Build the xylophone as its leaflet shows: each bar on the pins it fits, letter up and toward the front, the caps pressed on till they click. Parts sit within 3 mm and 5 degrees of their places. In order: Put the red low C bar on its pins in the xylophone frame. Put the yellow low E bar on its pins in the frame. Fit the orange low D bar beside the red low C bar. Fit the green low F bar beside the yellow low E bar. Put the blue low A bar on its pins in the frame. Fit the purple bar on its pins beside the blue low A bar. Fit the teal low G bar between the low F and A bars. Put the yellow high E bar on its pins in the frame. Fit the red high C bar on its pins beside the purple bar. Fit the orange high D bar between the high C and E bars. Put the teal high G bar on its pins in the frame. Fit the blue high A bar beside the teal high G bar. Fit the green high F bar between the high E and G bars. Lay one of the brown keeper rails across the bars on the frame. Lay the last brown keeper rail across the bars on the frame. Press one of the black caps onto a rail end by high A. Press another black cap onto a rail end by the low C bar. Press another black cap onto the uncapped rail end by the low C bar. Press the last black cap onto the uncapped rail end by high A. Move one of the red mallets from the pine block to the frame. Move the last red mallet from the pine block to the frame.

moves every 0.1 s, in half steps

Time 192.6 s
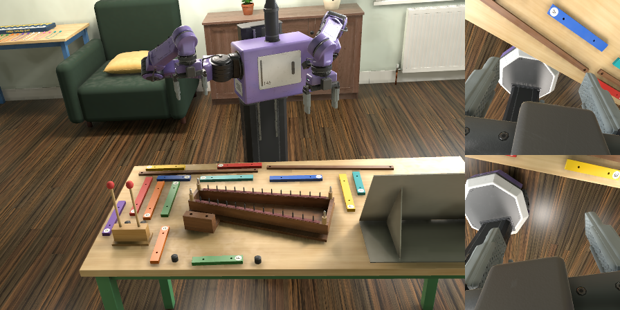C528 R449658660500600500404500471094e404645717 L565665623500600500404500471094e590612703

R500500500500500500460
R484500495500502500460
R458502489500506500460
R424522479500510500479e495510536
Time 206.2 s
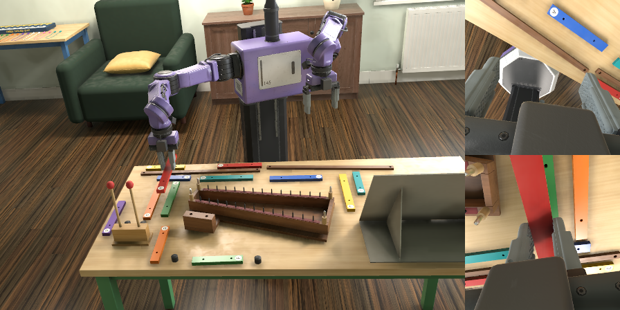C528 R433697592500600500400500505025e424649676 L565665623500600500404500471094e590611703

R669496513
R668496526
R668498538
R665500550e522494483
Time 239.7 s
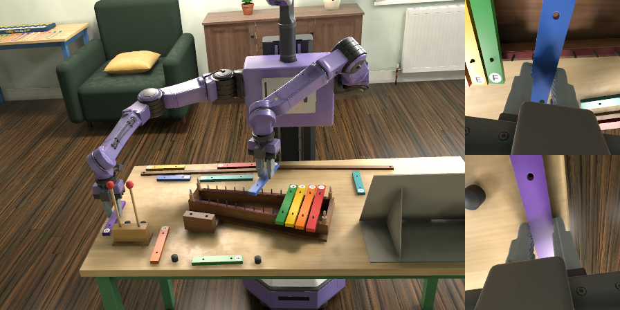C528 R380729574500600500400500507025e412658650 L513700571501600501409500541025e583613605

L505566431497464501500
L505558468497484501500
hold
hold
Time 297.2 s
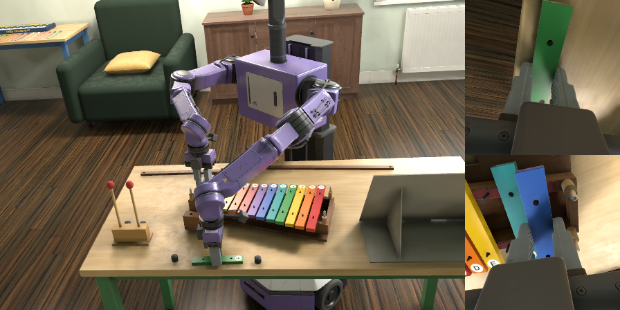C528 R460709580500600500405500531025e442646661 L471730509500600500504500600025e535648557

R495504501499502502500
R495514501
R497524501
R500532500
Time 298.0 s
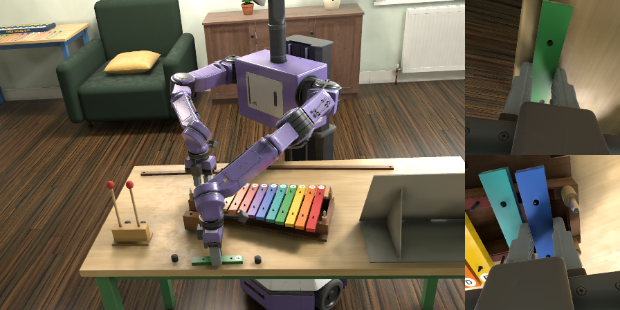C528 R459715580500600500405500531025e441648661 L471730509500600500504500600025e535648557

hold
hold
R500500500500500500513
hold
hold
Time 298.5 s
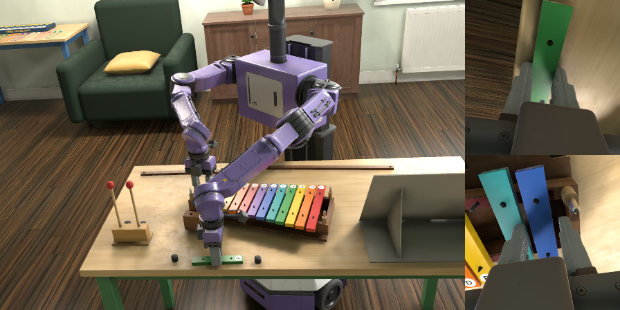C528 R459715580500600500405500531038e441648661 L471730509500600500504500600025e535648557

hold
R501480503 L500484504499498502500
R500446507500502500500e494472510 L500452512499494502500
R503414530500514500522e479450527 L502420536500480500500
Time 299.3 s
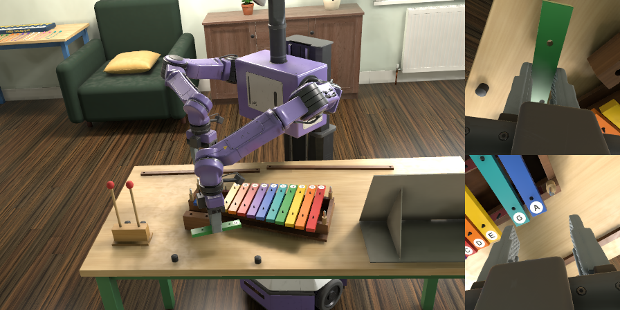C528 R461697597499600499419500559060e434634674 L472710527499600498469501595025e545629557

R489492670502590497500e447436638 L508440656503412499500
R458500663504596498500e453450647 L509448658503410499500
R426504649504596498500e462468652 L508452660503408499500
R399506633504594498500e470486650 L508470660503410499500
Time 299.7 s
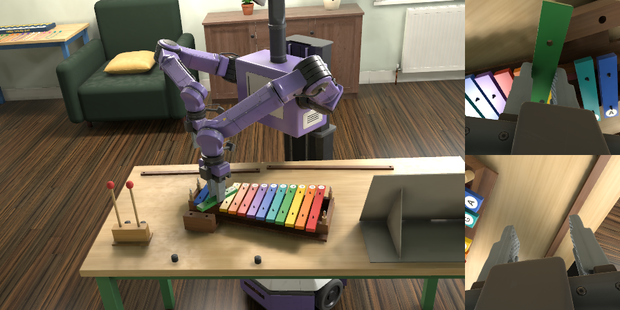C528 R454696623499600499460501592060e425625697 L473701553499600499426500568025e548612564

R378512616504590498500e479500643 L507496657503410499500
R383524596502578497500e486512619 L505528633503424499500
R407540571503560499500e490522584 L505556591501448498500
R441542545503538499500 L503558550502472501500
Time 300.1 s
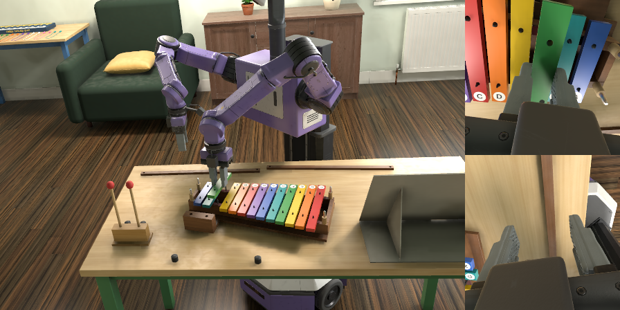C528 R436700639501600499501501600060e422626718 L474706574500600499406501534025e543602575

R471530522 L502542520502488501500
R489514507502508501500
hold
hold
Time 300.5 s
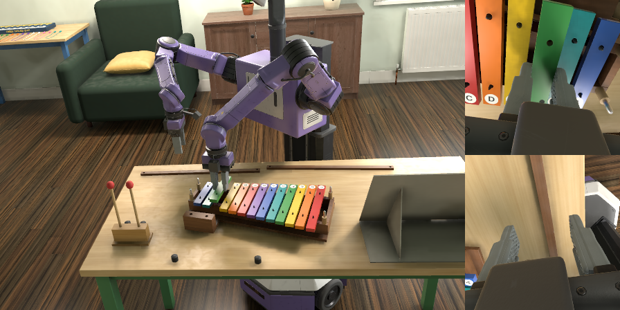C528 R434703640501600500507500600060e422628721 L474710575500600500405500531025e541603576

hold
L501500498
L502504497501500498500
R500500500 L502520497
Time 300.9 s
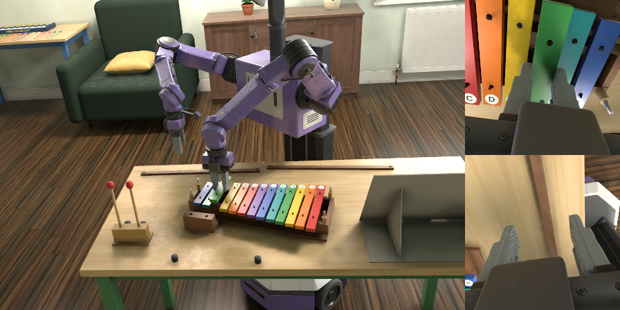C528 R434703640500600500507500600060e422628721 L474710575500600500405500531025e541603576

L501536498
L500534500
L500522500
hold
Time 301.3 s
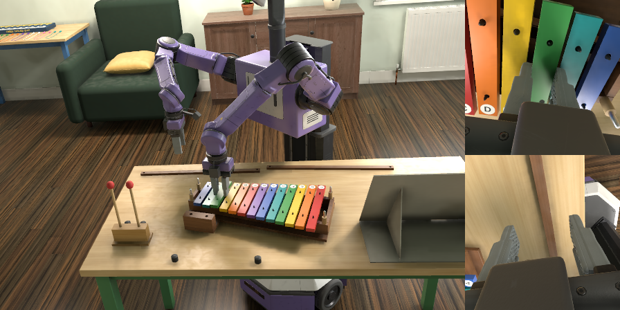C528 R434703640500600500507500600060e422628721 L474715575500600500405500531025e538605575

hold
hold
hold
R517520498500500500475
R536542498
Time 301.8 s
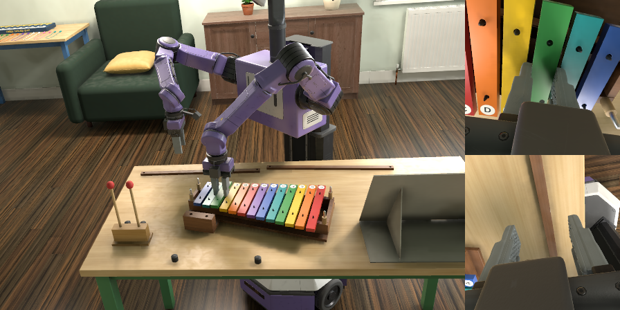C528 R434704640500600500507500600042e422628721 L474715575500600500405500531025e538606575

R562572497
R574586497e492524451
R572582496e492526451
R559566498500502500500e493522461
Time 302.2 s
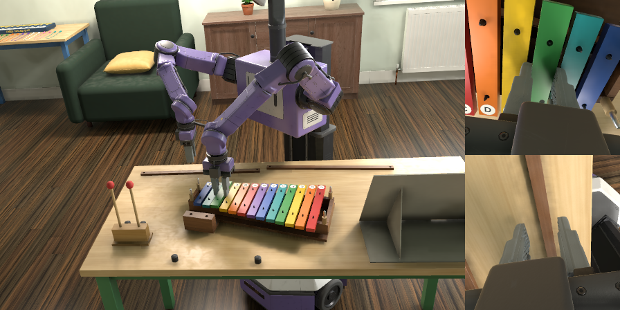C528 R445716640500600500507500600035e421631714 L474715575500600500405500531025e538605575

R535540500
R518520501
hold
hold
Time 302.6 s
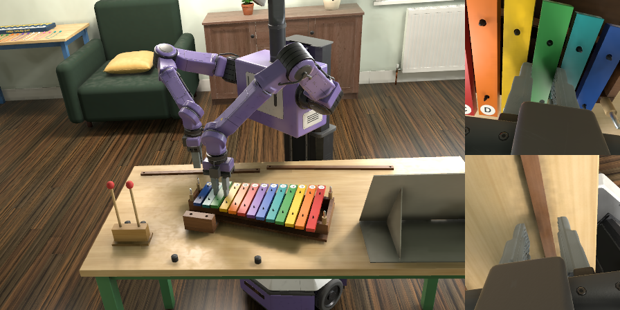C528 R449722639500600500508500600035e420633710 L474715575500600500405500531025e538605575

hold
R500518500
R501536498
R501550498
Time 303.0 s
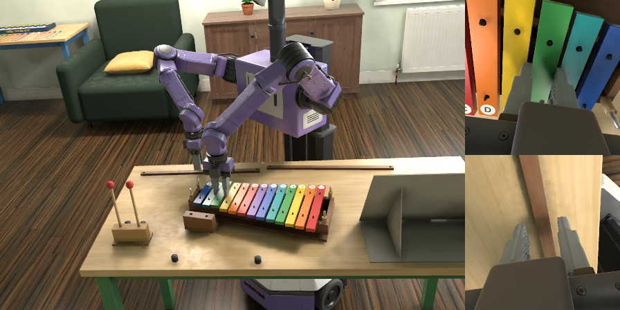C528 R449725639500600500508500600035e420634709 L474715575500600500405500531025e538605575

R501548498e494528487
R500534500e494522494
R500518500497498501475
hold
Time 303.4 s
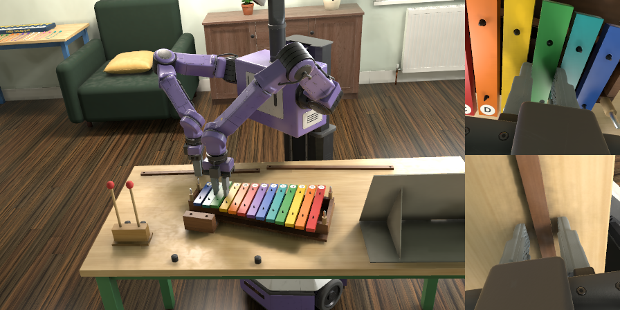C528 R449730639500600500507500600021e419637708 L474715575500600500405500531025e538605575

hold
R499500502500500500500
L500500500500500500513
hold
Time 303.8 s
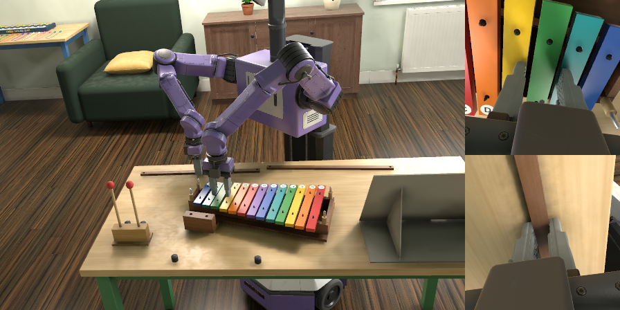C528 R449731639500600499507501600017e419637708 L474715575500600500405500531038e538605575

R500500500
hold
R500496500 L502496501
R497472498 L508476507
R490440497 L519456516
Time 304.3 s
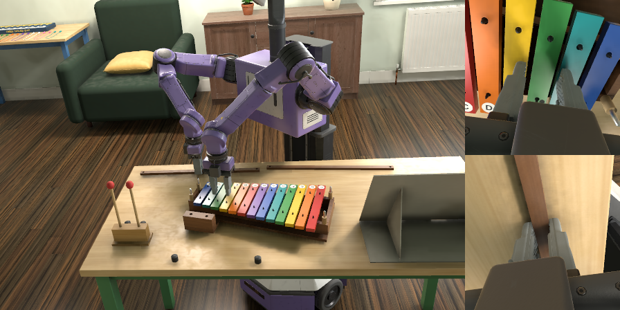C528 R449729639500600499507501600017e419637708 L475713575500600500405500531038e539605576

R474404494e510458531 L530448527
R457382491e512454539 L539456532
R441372486e513456540 L530472524
R433374484e514458531
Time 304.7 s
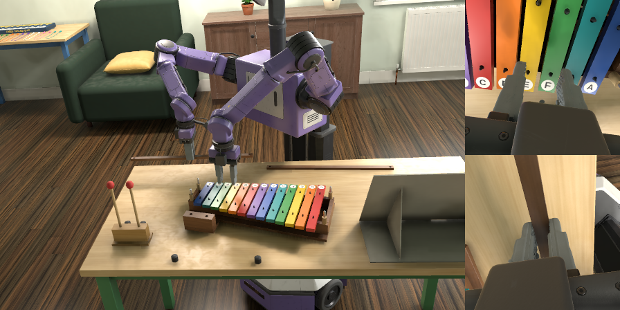C528 R442710638500600499507501600017e421630714 L480706580500600500405500531038e545599578

R440392483e513466521 L504496505500500500500
R452416488
R472448493
hold
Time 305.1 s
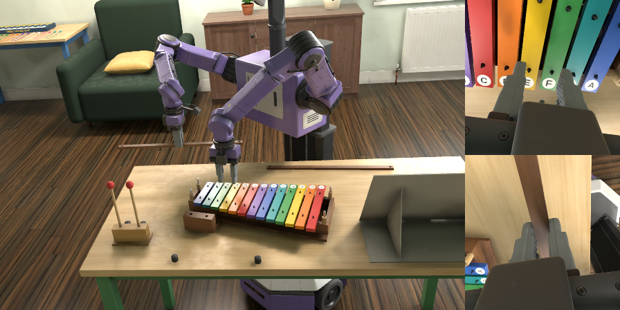C528 R434697636500600499507501600017e423625717 L480706580500600500405500531038e546598579

hold
hold
hold
B501500504
B506500516
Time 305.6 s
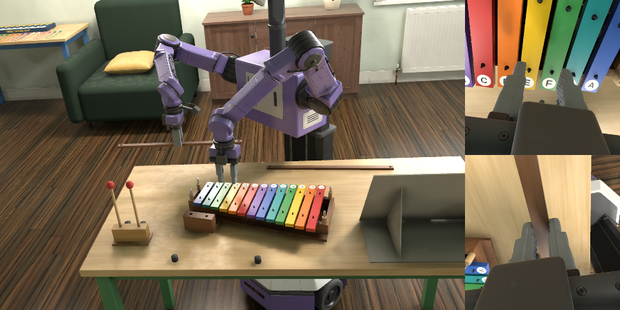C528 R434696635500600499507501600017e423624717 L481706580500600500405500531038e546598579

B512500534
L500502496 B518501551
R500502493 L501504494 B521501562
L503502495 B524501568
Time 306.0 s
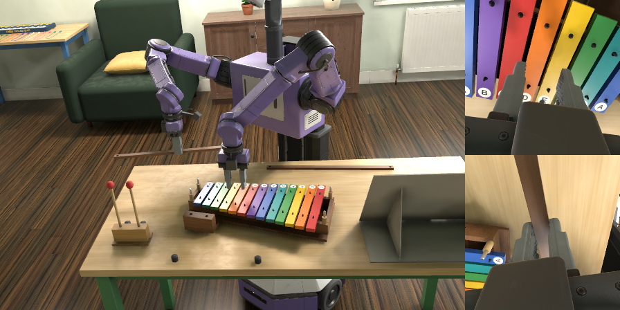C528 R436696617500600499494501600017e414624697 L489706568500600500402500518038e554598576

B524502569
B523501566
B519501555
B515501541
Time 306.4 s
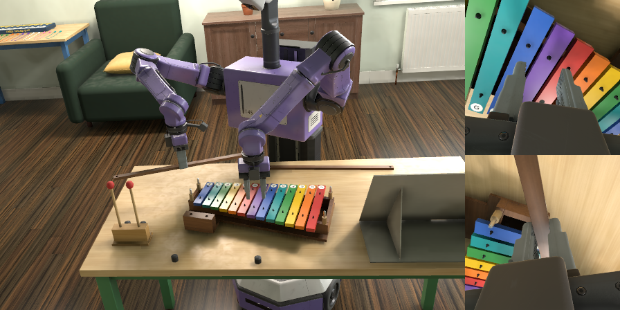C528 R443696591500600500476500597017e407624666 L505706553500600500400500500038e567598573

B509500525
L500498504 B502500511
R497498505 L497498505 B493500511
B485500523
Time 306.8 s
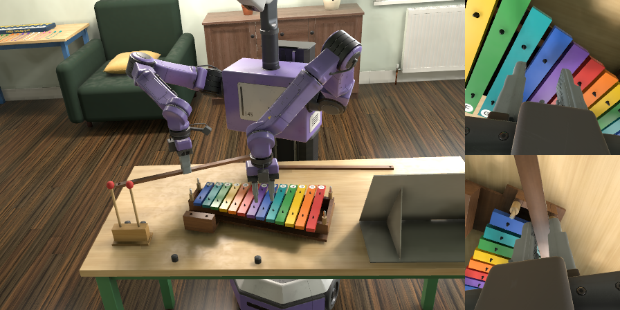C528 R446696586500600500471500596017e406624658 L510706551500600500400500494038e571598574

R502496504 L503498502 B477500538
B471499551
B464498562
R504498500 L503498502 B459498570
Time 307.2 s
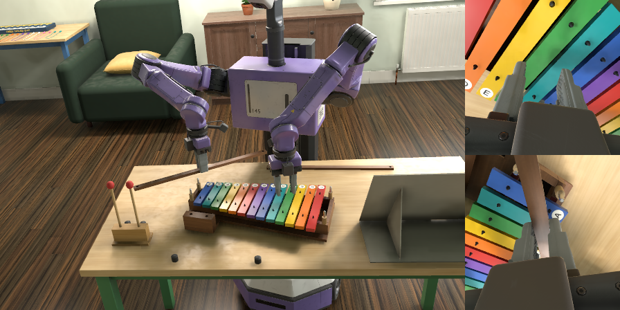C528 R463696585500600500458500591017e413624652 L531706559500600500402500481038e588598590

B456497574
B454497579
B453497580
B453497578
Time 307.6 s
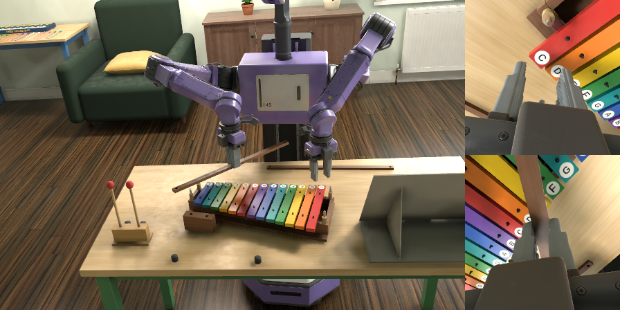C528 R490696590500600500439500579017e427624643 L562706579500600500408500460038e611598622

B456497575
B460497568
B465498558
B471498547
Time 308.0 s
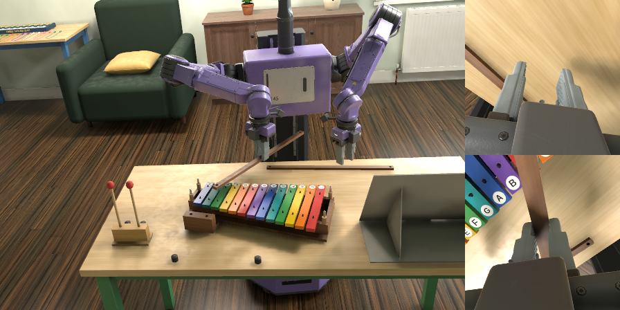C528 R513696599500600500425500566017e440624639 L585706603500600500418500442038e625598654

B479499535
R497502498 B487499522
L498502496
R495502497 L496502495
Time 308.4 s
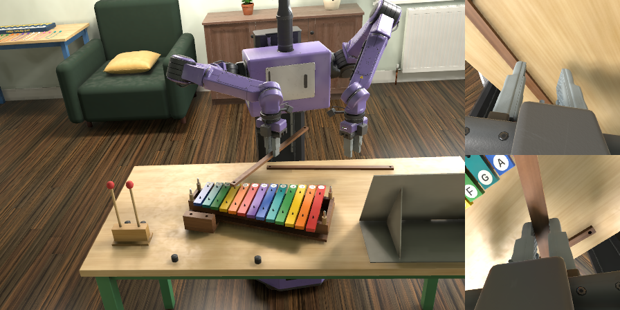C528 R520696603500600499420501560017e445624638 L592706613500600499423500437038e628598667

hold
hold
hold
hold
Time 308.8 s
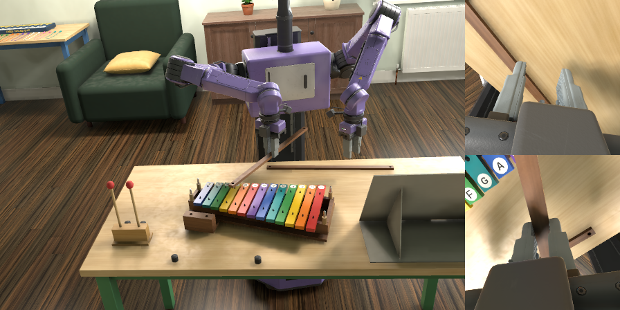C528 R519696603501600500420501560017e445624638 L592706612500600500423500437038e628598666

hold
hold
R468496491500482500500 L496498519500524500522
R434492482500462500500 L494498538500550500500
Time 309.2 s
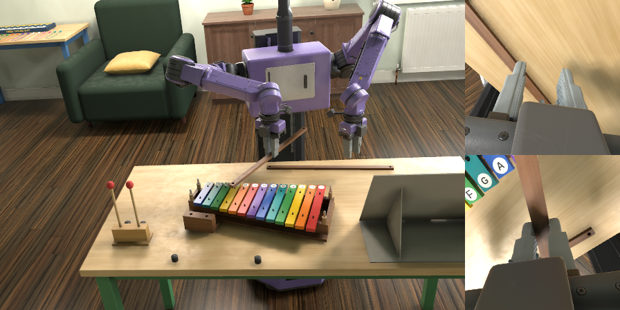C528 R519696603500600500419500559017e444624638 L591706612500600500421500439042e628598666

R395488469500436500500e426542540 L488496553500576500500
R374486458500420500500e423552545 L482494559500588500500
R368486448499410502500e430554545 L478494557500594500500
R375486441499406502500 L476496553500596500500
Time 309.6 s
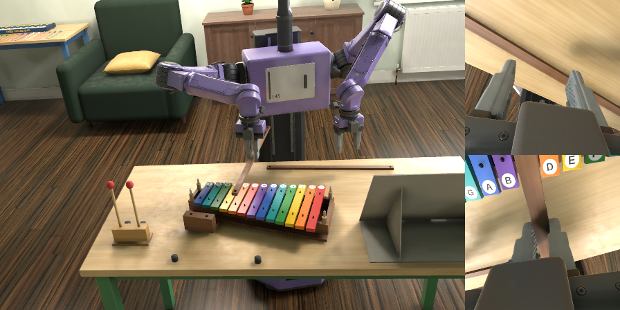C528 R500694597501600500402501521017e432632645 L589705621500600499402500481060e635599670

R396486432499404502500 L472496548501598498500e538522502
R417486424499402502500 L469496545501598498500
R450484411499402502500 L464496537501598498500
R483484399499402502500 L460496532502598501500
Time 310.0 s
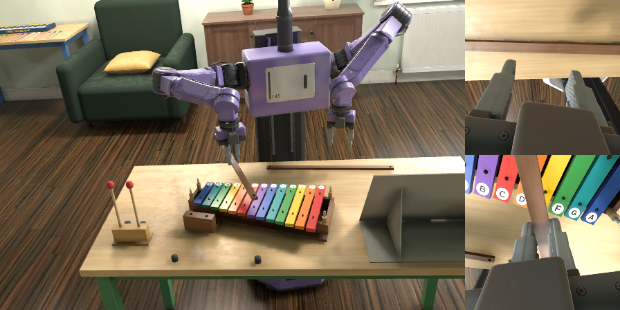C528 R485691585501600500406501466017e429637647 L584705629501600499407501537060e640602670

R527488383499404502500e577506424 L456496528502596501500e511526477
R563496372497406501500e605514408 L453496521502596501500e506528471
R585520371497410501500e626528404 L450496515500596500500e497528466
R589548380496418500500e631542415 L447496508500598500500e490528462
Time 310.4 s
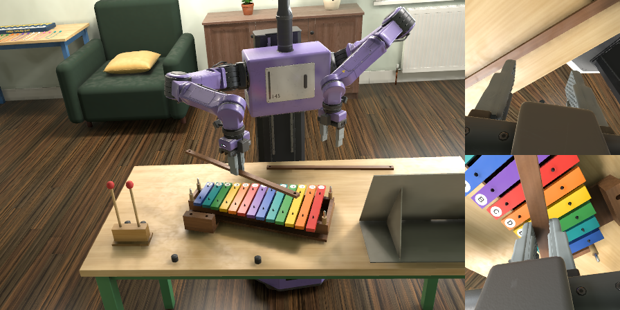C528 R491690565500600501437501422017e444638633 L576704633501600500441500581060e641606666

R568572412496440500500 L441496505500596500500e483530458
R543580446497464498500 L439496501502594501500
R521560475498484499500 L439496497502588501500
R510532492498494499500 L445496495500576500500
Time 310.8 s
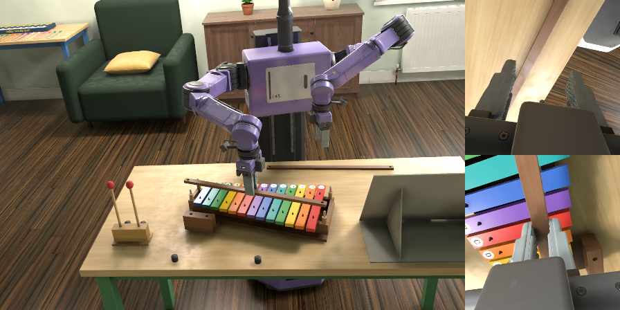C528 R500702553500600501461501408017e457645625 L567703633501600500491500600060e637611658

L463498497499550502500
L480498498499526502500
hold
L500500500
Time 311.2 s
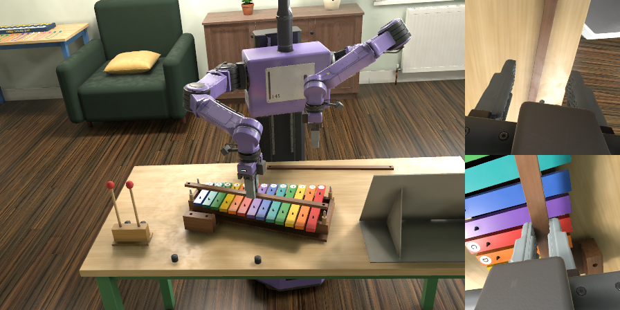C528 R500703553500600500462500408017e458646625 L562703633500600500514500599060e635613655

hold
hold
R500500500
R503504499500498500500
R503508499
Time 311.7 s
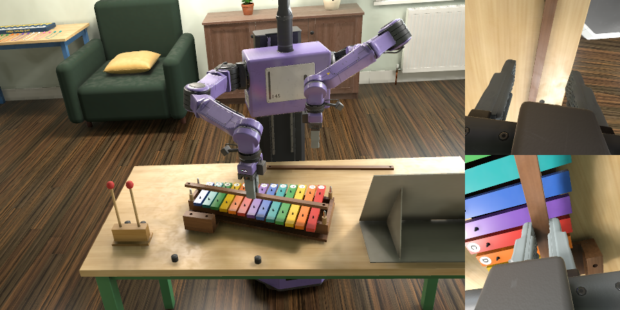C528 R501704553500600500462500407017e458646625 L562703633500600500514500599060e635613655

R503510499
R502510501
R502512501
R502512501
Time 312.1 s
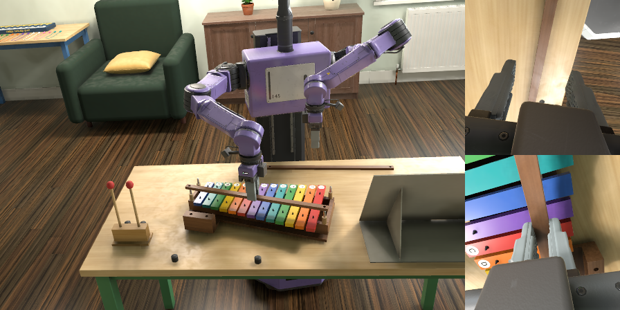C528 R501706553500600500462500407017e458647625 L562703633500600500514500599060e635613655

R500514500
R500512500
R500514500
R500514500
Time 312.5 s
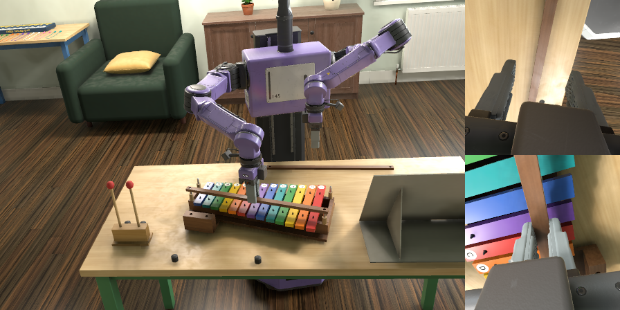C528 R501708553500600500462500407017e458648625 L562703633500600500514500599060e635613655

R500514500
R500514500
R500514500
R500514500
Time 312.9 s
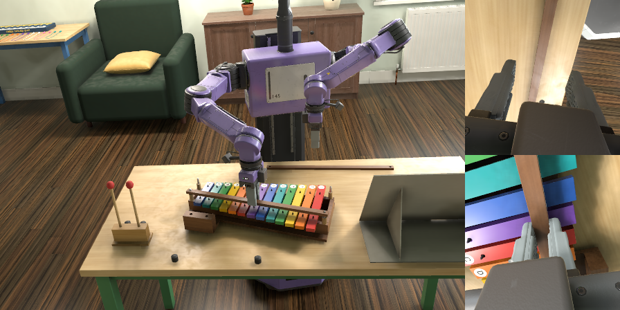C528 R501711553500600500462500407017e458649625 L562703633500600500514500599060e635613655

R500512500
R500510500
hold
R502502501498498499500
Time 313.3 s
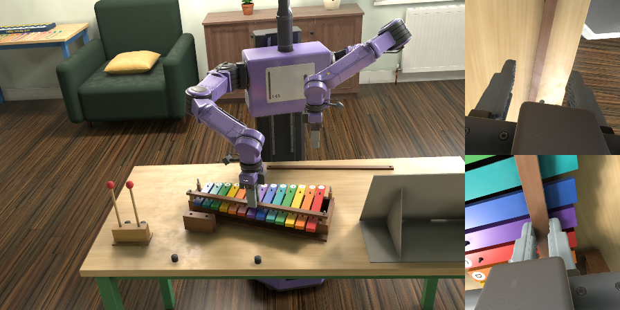C528 R501712553500600500462500407017e459649624 L562703633500600500514500599060e635613655

hold
hold
R500500500500500500500 B500500500
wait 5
L514520499500500500475
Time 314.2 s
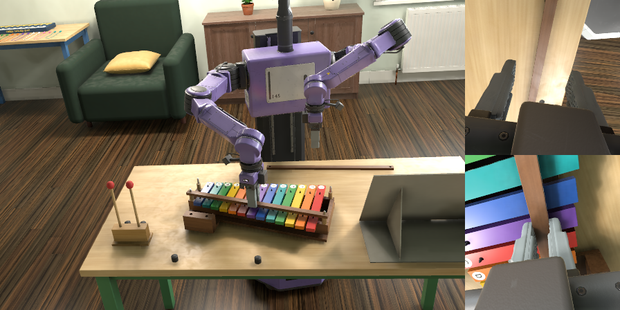C528 R501712553500600500463500407017e458649624 L562703633500600500514500599060e635613655

L530542497
L551572495
L562586493e539546493
L560582493e538546494
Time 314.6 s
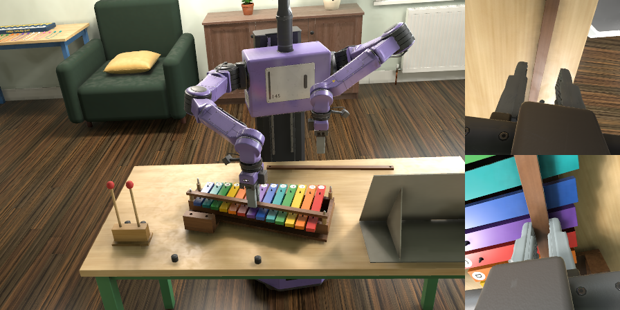C528 R501712553500600500462500407017e458649624 L569713632500600500514500599035e639617655

L549568496e530540497
L529542498
L513520501
hold
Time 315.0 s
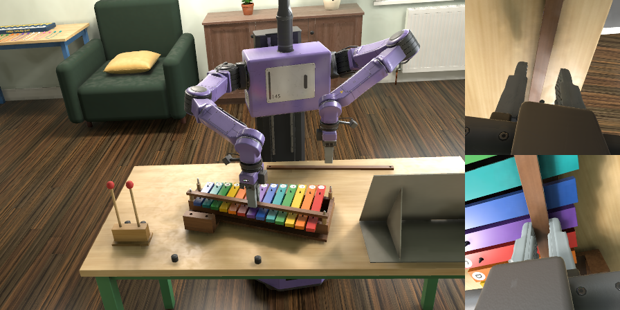C528 R501712553500600500462500407017e458649625 L575722631500600500514500599035e643623654

hold
hold
L501518498
L501536498
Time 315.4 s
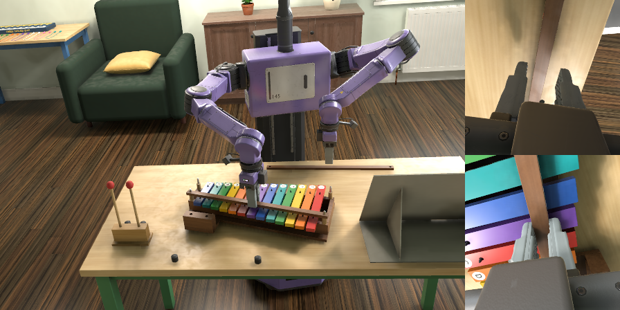C528 R501712553500600500462500407017e458649625 L575723631500600500514500599035e643623654

L501550498
L500550500
L500534500
L500518500500498500475
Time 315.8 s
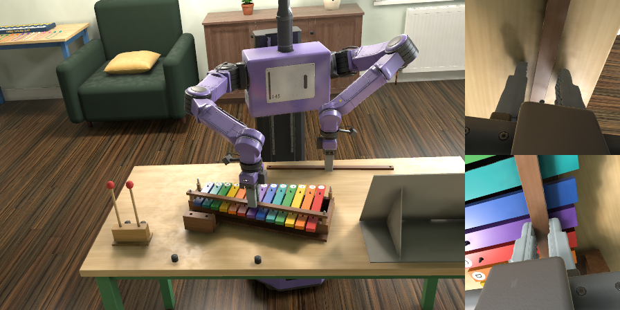C528 R501712553500600500462500407017e458649625 L575730631500600500514500599035e641626651

hold
hold
hold
R500500500500500500513
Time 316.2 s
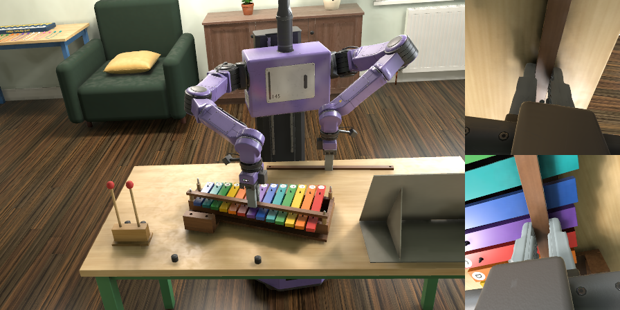C528 R501712553500600500462500407019e458649625 L575731631500600500513500599017e640627651

hold
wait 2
R500498500 L500494500
R500486500 L504470500e515490514
R496470502 L513438501e527474532
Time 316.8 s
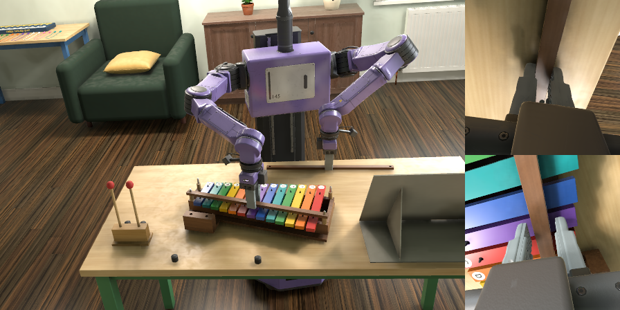C528 R501712553500600500462500407030e458649625 L575729631500600500513500599017e641626651

R475452511 L537404501e551460560
R453442521 L559384502e569456584
R433442528499500497500 L577374503e579462602
R429452530 L582376506e576472607
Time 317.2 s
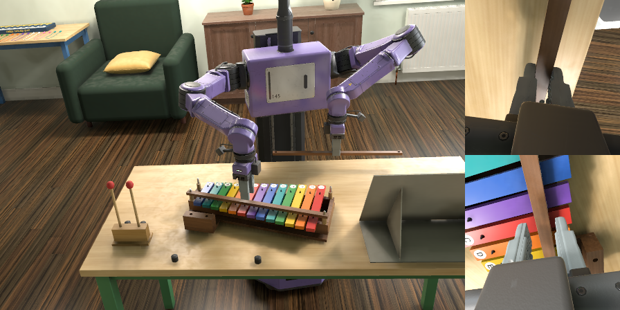C528 R495703555500600500462500407030e452645627 L583712631500600499513501599017e651620663

R447470522 L574394504e561484594
L559416502
R491496504 L537450501
L519476499
